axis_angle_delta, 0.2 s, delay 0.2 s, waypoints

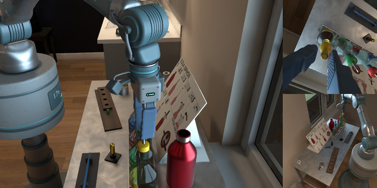R 563 -474 328, -2 1 -100, -29 96 2, 27. Base. Camera 581 -978 707, -4 87 -50, 100 3 -1

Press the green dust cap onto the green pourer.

position: -2.2 4.9 7.0; rotation: -0.25 -0.97 -0.06 0.4
base: 0.0 0.0 0.0
